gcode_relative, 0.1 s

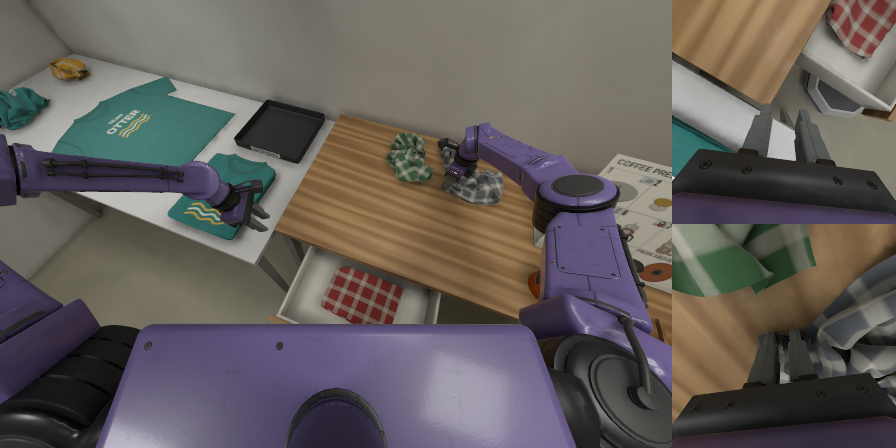R 635 -412 865, 4 -4 -100, 78 -63 5, 16. L 423 213 951, 3 -37 -93, -100 0 -3, 31. Base. Head 0 62. Camera 114 1 1522, 47 0 -88, 0 -100 0

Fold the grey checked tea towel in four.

T1 G91 G1 X0.0 Y0.0 Z0.0 A0.0 B0.0 C0.0 S16.7
